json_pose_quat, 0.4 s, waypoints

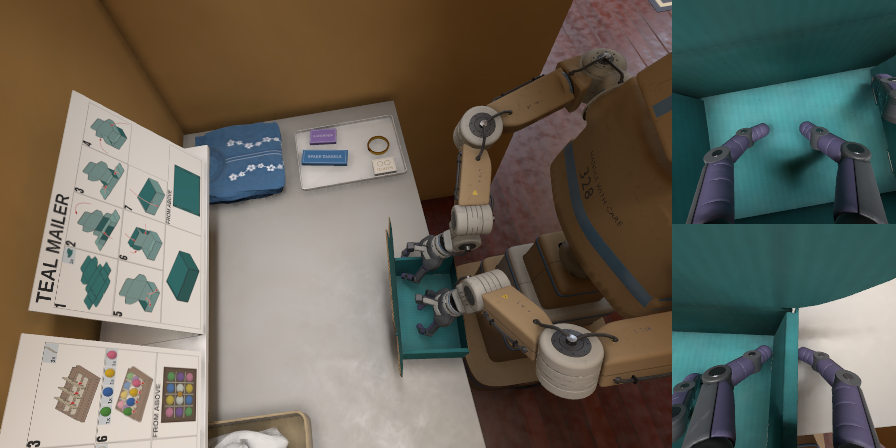R 492 -48 832, 54 -6 -84, -12 -99 0, 29, tips 0 -23 146, 0 23 147. L 478 90 819, 40 -11 -91, -27 -96 0, 35, tips 0 26 145, 0 -25 146. Base. Camera 648 360 1942, 1 -46 -89, -99 14 -9
{"right": {"position": [0.492, -0.048, 0.832], "rotation": [0.016, 0.956, -0.059, 0.286], "gripper": 0.029, "thumb": [0.000, -0.023, 0.146], "index": [0.000, 0.023, 0.147]}, "left": {"position": [0.478, 0.090, 0.819], "rotation": [0.029, 0.969, -0.131, 0.208], "gripper": 0.035, "thumb": [0.000, 0.026, 0.145], "index": [0.000, -0.025, 0.146]}, "base": [0.000, 0.000, 0.000]}

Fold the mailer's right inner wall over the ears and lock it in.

{"right": {"position": [0.489, -0.049, 0.826], "rotation": [0.018, 0.960, -0.058, 0.274], "gripper": 0.017, "thumb": [0.000, -0.017, 0.146], "index": [0.000, 0.016, 0.147]}, "left": {"position": [0.473, 0.092, 0.806], "rotation": [0.029, 0.971, -0.132, 0.198], "gripper": 0.057, "thumb": [0.000, 0.034, 0.147], "index": [0.000, -0.040, 0.149]}}
